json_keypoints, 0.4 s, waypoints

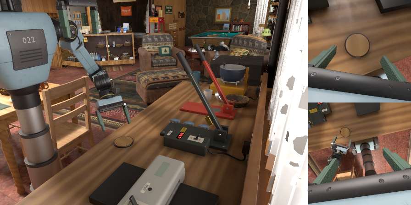R 356 19 472, 0 0 -100, 0 -100 0, 110. L 340 162 72, 52 -30 -80, -50 -87 -1, 110. Camera 878 -498 512, -43 82 -38, 89 46 -2
{"right": {"points": [356.0, 19.2, 591.8, 356.0, 84.3, 471.8, 356.0, -45.7, 471.7]}, "left": {"points": [277.1, 197.5, 168.0, 307.4, 105.8, 71.6, 372.3, 218.4, 72.4]}}

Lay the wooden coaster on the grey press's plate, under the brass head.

{"left": {"points": [310.7, 185.6, 111.0, 350.3, 87.5, 24.8, 416.0, 199.7, 25.4]}}
